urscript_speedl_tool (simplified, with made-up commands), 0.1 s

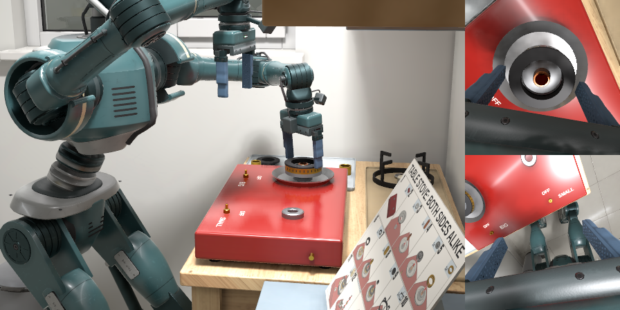R 4 252 1491, 0 100 0, -43 0 -90, 110. L 173 471 1711, 9 99 6, 55 0 -83, 102. Base. Camera 602, 0 26 97, 100 1 0

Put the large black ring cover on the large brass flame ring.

right: speedl(in_tool([0.000, 0.000, 0.000, 0.00, 0.00, 0.00]), a=5)
right: rq_move(0)
left: speedl(in_tool([0.002, 0.000, -0.010, 0.00, 0.00, 0.00]), a=5)
left: rq_move(6)
set_base([0.000, 0.000, 0.00])
